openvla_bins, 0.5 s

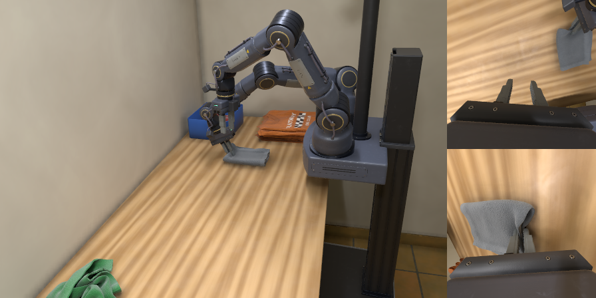R 36 22 1843, 45 85 26, -85 32 43, 8. L 15 -79 1513, 5 91 41, 64 -35 69, 37. Base. Camera 809, -5 -91 -41

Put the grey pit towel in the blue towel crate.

135 102 113 136 116 154 10 128 128 128 128 128 128 87 128 128 128
